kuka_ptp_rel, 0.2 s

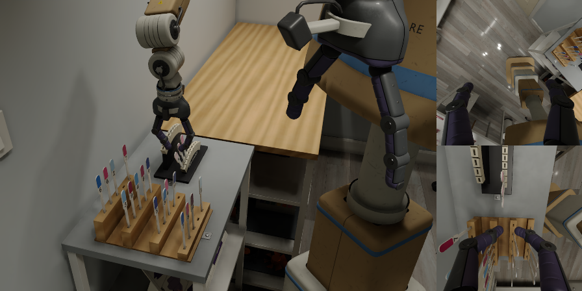R joints 81 56 -116 101 -62 -11 -1, 302 -404 172, -6 -4 -100, -70 71 1, 19, tips 0 -19 146, 0 17 146. L joints 135 18 -108 96 -84 41 -106, 369 178 536, 0 0 -100, 0 -100 0, 126, tips 0 75 146, 0 -74 147. Torso joints 722. Base. Camera 672 441 770, -43 -72 -54, -87 50 2

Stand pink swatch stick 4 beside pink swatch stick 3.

R: PTP_REL {A1 -1.18, A2 -3.58, A3 2.33, A4 -0.27, A5 2.36, A6 -1.18, A7 2.32}
R: GRIP(19.0)
L: PTP_REL {A1 0.02, A2 -0.01, A3 0.04, A4 0.05, A5 0.00, A6 0.01, A7 0.07}
